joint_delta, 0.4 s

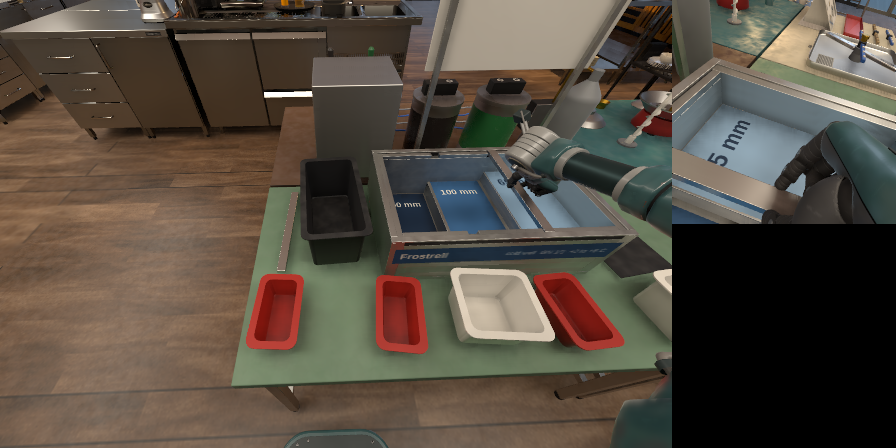R joints 96 57 -113 70 -128 66 -53, 664 -514 178, 42 -2 -91, -1 -100 2, 11, tips 15 27 124, 15 61 126, 7 45 62, -10 43 56, -22 42 51. Torso joints 704. Base. Head -2 49. Camera 132 -8 643, 66 -2 -75, -3 -100 0

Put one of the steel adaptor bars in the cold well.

R496498500502497500506489t501514496i502486495m500500500r500500500l501499500 B500500500
